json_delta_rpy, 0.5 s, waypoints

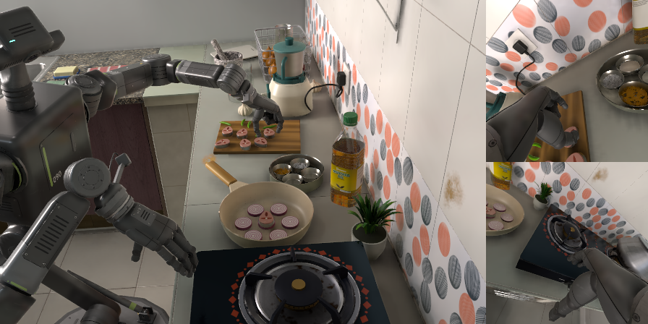R 434 -244 985, 0 0 -100, 100 0 0, 96, tips 15 -12 123, 21 106 124, 4 106 125, -13 107 122, -28 104 102. L 525 453 882, 0 0 -100, -88 -47 0, 32, tips 15 -15 124, 14 -79 125, 7 -43 74, -10 -40 66, -21 -39 59. Base. Camera 763 -859 1631, -21 81 -54, 98 20 -7

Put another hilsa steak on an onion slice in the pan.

{"right": {"position": {"x": -0.1, "y": -0.4, "z": -0.3}, "rotation": {"roll": 0.0, "pitch": -0.1, "yaw": 0.0}}, "left": {"position": {"x": -12.4, "y": 89.3, "z": -30.0}, "rotation": {"roll": 0.1, "pitch": -0.3, "yaw": 5.0}, "thumb": {"thumb_x": 0.1, "thumb_y": 0.1, "thumb_z": 0.0}, "index": {"index_x": 0.0, "index_y": 0.5, "index_z": 0.0}, "middle": {"middle_x": 0.0, "middle_y": -0.1, "middle_z": -0.7}, "ring": {"ring_x": -0.1, "ring_y": 0.0, "ring_z": -0.4}, "little": {"little_x": 0.3, "little_y": 0.0, "little_z": 0.0}}, "base": {"forward": 0.1, "left": -0.2, "turn_left": 0.0}}
